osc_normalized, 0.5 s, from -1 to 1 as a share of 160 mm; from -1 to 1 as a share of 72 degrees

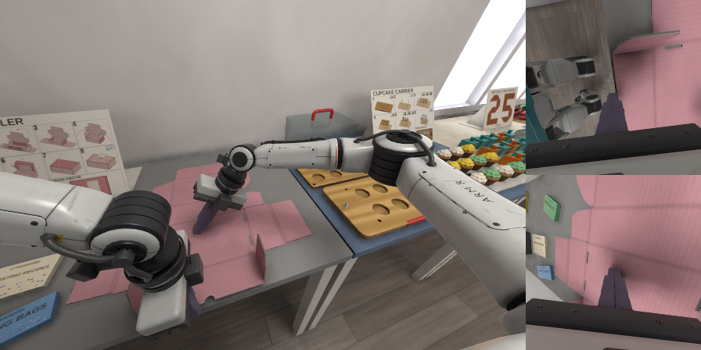R 505 60 18, 0 58 -81, 1 -81 -58, 0. L 305 71 22, -1 0 -100, 100 1 -1, 0. Base. Camera 152 -26 440, 77 -24 -60, -29 -96 0

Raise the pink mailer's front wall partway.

[0.000, 0.000, 0.000, 0.000, 0.000, 0.000, 0.92, 0.113, 0.004, 0.238, 0.000, 0.000, 0.000, 1.00, 0.000, 0.000, 0.000]
